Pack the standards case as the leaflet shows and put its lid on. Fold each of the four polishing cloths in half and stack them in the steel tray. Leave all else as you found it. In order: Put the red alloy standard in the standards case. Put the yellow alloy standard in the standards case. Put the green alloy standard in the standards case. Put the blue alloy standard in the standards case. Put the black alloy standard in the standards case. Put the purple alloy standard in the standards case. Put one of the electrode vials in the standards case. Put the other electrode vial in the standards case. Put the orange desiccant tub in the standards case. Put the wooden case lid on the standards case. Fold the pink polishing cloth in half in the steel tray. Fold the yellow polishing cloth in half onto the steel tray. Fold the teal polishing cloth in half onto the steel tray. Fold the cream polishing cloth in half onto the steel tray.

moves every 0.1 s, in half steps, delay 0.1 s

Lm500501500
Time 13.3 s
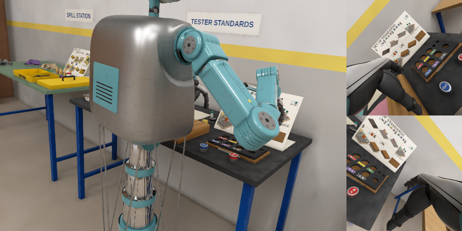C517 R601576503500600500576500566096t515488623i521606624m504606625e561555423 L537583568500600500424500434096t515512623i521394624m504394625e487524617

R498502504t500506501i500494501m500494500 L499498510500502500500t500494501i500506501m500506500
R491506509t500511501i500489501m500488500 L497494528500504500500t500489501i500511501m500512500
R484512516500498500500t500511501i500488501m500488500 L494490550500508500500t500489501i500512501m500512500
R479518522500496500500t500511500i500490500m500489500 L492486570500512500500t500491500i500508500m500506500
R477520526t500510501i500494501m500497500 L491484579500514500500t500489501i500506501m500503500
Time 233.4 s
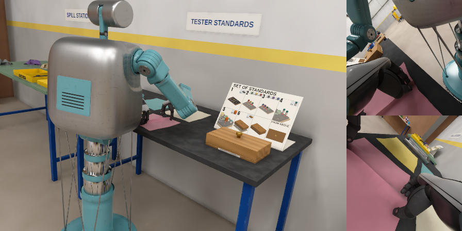C517 R500628663500600500430500571041t515515625i521571625m504572625e522587578 L464628626502600499432502573000t517465623i522451624m504455625e379588647

Rt501523495i499490497m500496498
Rt502531493i499485496m500493498
Rt502526493i499487496m500493498
Rt502516495i500491498m500493499
Ri500493499m500493499
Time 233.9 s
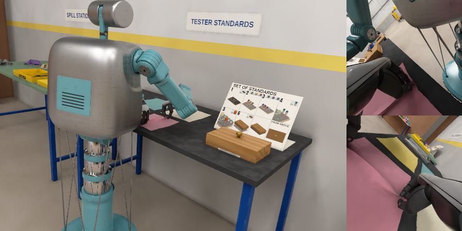C517 R500629663500600500430500571004t517541619i520557622m504566623e522587578 L464628626501600499432502573000t517465623i522451624m504455625e379588647

Rt500505499i500494499m500495500
Rt500501501i500496500m500497501
Rt499498501i500498500m500500501
Rt499496502i500499501m500500502
Rt499496502
Rt499495502i500501501m500501501
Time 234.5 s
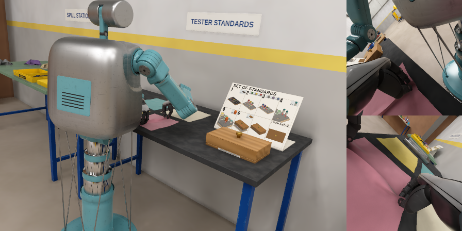C517 R500629663500600500430500571003t516540621i521556624m504559624e522587578 L464628626502600499432502573000t517465623i522451624m504455625e379588647

Rm500501501
Rt500497501
Rt500498501m500500501
Rt501506499i500496499m500498500
Rt502515495i500490496m500495498
Rt502520492i499486495m501493497
Rt502518492m501493497
hold
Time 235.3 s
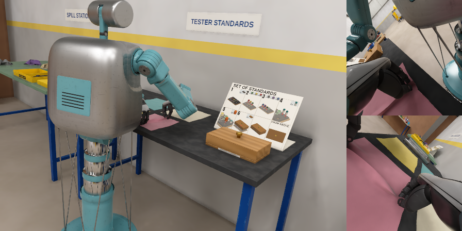C517 R500629663500600500430500571000t516540622i521554624m504556623e522587578 L464628626502600499432502573000t517465623i522451624m504455625e379588647

Rt502519492i500487495m500494498
hold
Ri500486494m500494498
Rt502520491m500494497
Ri499486494
hold
Rt501512495i500494497m500500499
Rt499492501i500511501m500514502
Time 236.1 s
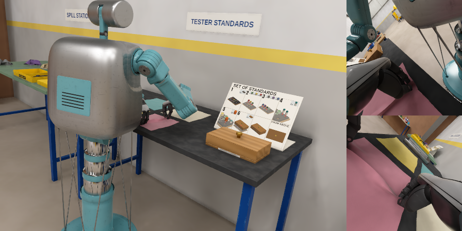C517 R500629663500600500430500571000t516540623i521553624m504554624e522587578 L464628626502600499432502573000t517465623i522451624m504455625e379588647

Rt499477502i500524502m500519502
Rt499473502i500525502m500522502
Rt499473501i500526501m500520501
Rt499479499i500520499m500515500
Rt500484499i500517499m500511500
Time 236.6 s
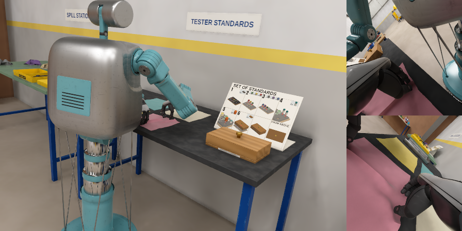C517 R500628663500600500430500571046t515516624i521576625m504578625e522587577 L464628626502600499432502573000t517465623i522451624m504455625e379588647

Ri500508499m500507500
Rt500504501i500496501m500501501
Rt501519500i500487501m500496501
Rt502529497i500481499m500492500
Rt502532495i500481498m500490499
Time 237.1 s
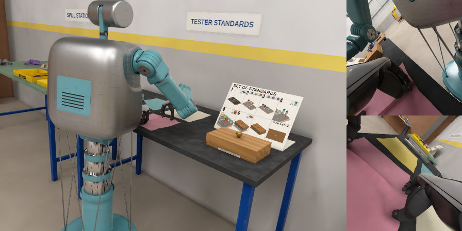C517 R500628663500600500430500571052t515513624i521581625m504580625e522587578 L464628626502600499432502573000t517465623i522451624m504455625e379588647

Rm500491499
Rt499486502i500505501m500501501
Rt498477504i500513501m500507501
Ri501515502m500509502
Rt499487501i501513501m500509501
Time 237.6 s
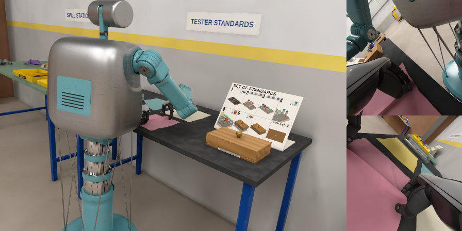C517 R500628663500600500430499571037t515523623i521575625m504576625e522587577 L465628626502600499432502573000t517465623i522451624m504455625e379588647

Rt500490501i501509500
Rt500492501m500506501
Ri500505500
Rt500494500i500498500
Ri500495500m500503501
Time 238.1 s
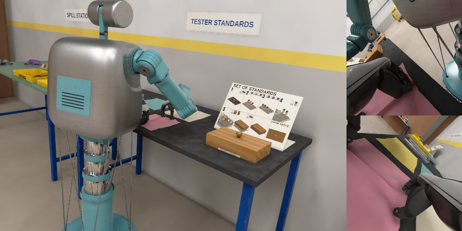C517 R500628663500600500430500571054t515515625i522586625m504581625e522587578 L464628626502600499432502573000t517465623i522451624m504455625e379588647

Ri500494500m500502501
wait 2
Rm500501501
Rt500498500
hold
R500508498498498498500
R500508498496500498500t500499501m500501501
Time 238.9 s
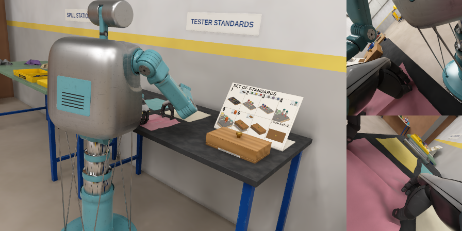C517 R500628663500600501430499571053t515512624i521580625m504581626e522587578 L464628626502600499432502573000t517465623i522451624m504455625e379588647

R500510498496500498500
Rt501501500m500500501
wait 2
Rt500502500m500499500
hold
Rt500502500
Rt500503500
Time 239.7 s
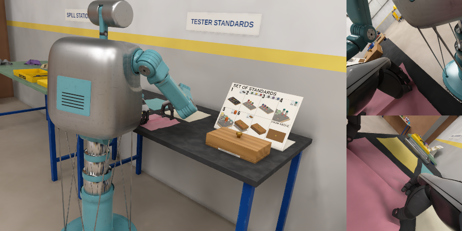C517 R500628663501600500429500571053t515512625i521580625m504581625e522587578 L464628626502600499432502573000t517465623i522451624m504455625e379588647

hold
Rt500503500i499499500
R502508498498500500500t500503500m500498501
hold
hold
R500508498498500500500
hold
Rm501498500
hold
Rm501497500
Rt500502499
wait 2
Rt500499500i501501500m500498500
